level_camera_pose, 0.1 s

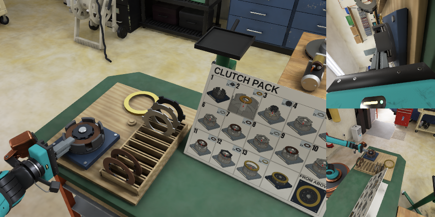R -293 659 605, 54 10 83, -5 100 -8, 2. Base. Camera 1629, -1 65 76, 100 1 0
R427665401554510583495600492002 B500500500

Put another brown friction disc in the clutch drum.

R427665401554510583495600492017
